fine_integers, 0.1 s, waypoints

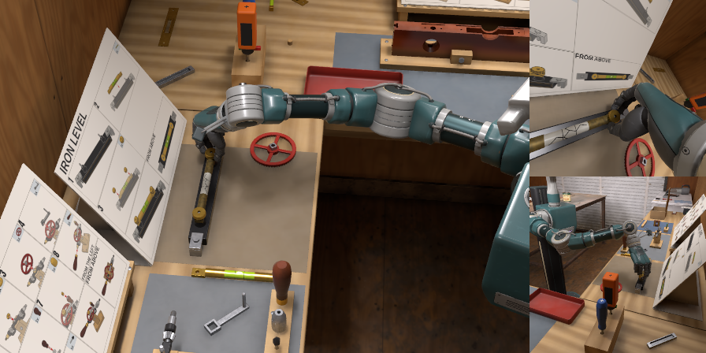R 746 -26 61, 0 0 -100, 92 -39 0, 23, tips 15 26 124, 24 63 126, 6 64 125, -10 40 66, -21 39 60. Base. Camera 29 1102 1426, 31 -60 -74, -89 -45 -1
74641,-2634,6062,26154,17385,57,2292,1503,2554,12432,2399,6337,12584,618,6355,12534,-1024,3979,6560,-2123,3900,5960,0,0,0

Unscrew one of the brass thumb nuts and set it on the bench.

74588,-2655,6003,18755,25217,4,543,1562,4351,12007,2287,5502,12323,614,5756,12272,-1024,3979,6260,-2030,3901,5642,-14,9,0
